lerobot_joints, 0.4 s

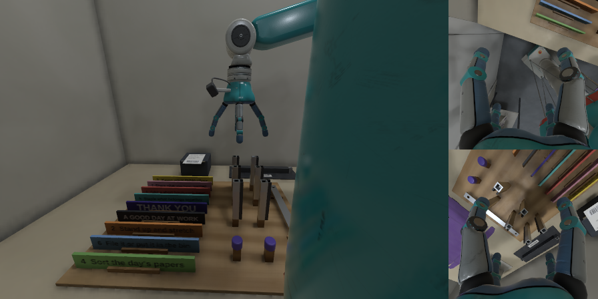R joints 54 114 -58 126 106 -75 91, 300 -465 235, -1 0 -100, 46 -89 -1, 126, tips 0 -73 123, 72 0 123, 0 72 123, -72 0 123. L joints 100 27 -65 87 -79 100 -8, 418 6 325, 0 0 -100, 0 -100 0, 126, tips 0 73 123, 73 0 123, 0 -73 123, -73 0 123. Torso joints 460. Base. Head -60 17. Camera 123 -81 318, 48 -83 -30, -87 -50 0
{"right_j1.pos": 53.7, "right_j2.pos": 114.1, "right_j3.pos": -57.9, "right_j4.pos": 126.4, "right_j5.pos": 106.0, "right_j6.pos": -75.4, "right_j7.pos": 90.5, "right_grip.pos": 100, "right_thumb_x.pos": 0.0, "right_thumb_y.pos": -72.6, "right_thumb_z.pos": 123.2, "right_index_x.pos": 72.5, "right_index_y.pos": 0.0, "right_index_z.pos": 123.2, "right_middle_x.pos": 0.0, "right_middle_y.pos": 72.5, "right_middle_z.pos": 123.2, "right_ring_x.pos": -72.5, "right_ring_y.pos": 0.0, "right_ring_z.pos": 123.2, "left_j1.pos": 100.1, "left_j2.pos": 27.2, "left_j3.pos": -65.3, "left_j4.pos": 86.9, "left_j5.pos": -78.9, "left_j6.pos": 99.5, "left_j7.pos": -7.9, "left_grip.pos": 100, "left_thumb_x.pos": 0.0, "left_thumb_y.pos": 72.7, "left_thumb_z.pos": 123.1, "left_index_x.pos": 72.8, "left_index_y.pos": 0.0, "left_index_z.pos": 123.1, "left_middle_x.pos": 0.0, "left_middle_y.pos": -72.8, "left_middle_z.pos": 123.1, "left_ring_x.pos": -72.8, "left_ring_y.pos": 0.0, "left_ring_z.pos": 123.1, "t1.pos": 459.7, "forward.pos": 0.0, "left.pos": 0.0, "turn_left.pos": 0.0, "pan.pos": -60.1, "tilt.pos": 17.3}

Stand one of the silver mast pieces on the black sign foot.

{"right_j1.pos": 50.4, "right_j2.pos": 111.9, "right_j3.pos": -60.3, "right_j4.pos": 126.9, "right_j5.pos": 101.5, "right_j6.pos": -70.8, "right_j7.pos": 92.1, "right_grip.pos": 84, "right_thumb_x.pos": 0.0, "right_thumb_y.pos": -59.3, "right_thumb_z.pos": 123.5, "right_index_x.pos": 59.1, "right_index_y.pos": 0.0, "right_index_z.pos": 123.6, "right_middle_x.pos": 0.0, "right_middle_y.pos": 59.1, "right_middle_z.pos": 123.6, "right_ring_x.pos": -59.1, "right_ring_y.pos": 0.0, "right_ring_z.pos": 123.6, "left_j1.pos": 100.1, "left_j2.pos": 27.2, "left_j3.pos": -65.3, "left_j4.pos": 86.9, "left_j5.pos": -78.9, "left_j6.pos": 99.5, "left_j7.pos": -7.9, "left_grip.pos": 100, "left_thumb_x.pos": 0.0, "left_thumb_y.pos": 72.7, "left_thumb_z.pos": 123.1, "left_index_x.pos": 72.8, "left_index_y.pos": 0.0, "left_index_z.pos": 123.1, "left_middle_x.pos": 0.0, "left_middle_y.pos": -72.8, "left_middle_z.pos": 123.1, "left_ring_x.pos": -72.8, "left_ring_y.pos": 0.0, "left_ring_z.pos": 123.1, "t1.pos": 459.7, "forward.pos": 0.0, "left.pos": 0.0, "turn_left.pos": 0.0, "pan.pos": -60.1, "tilt.pos": 17.3}
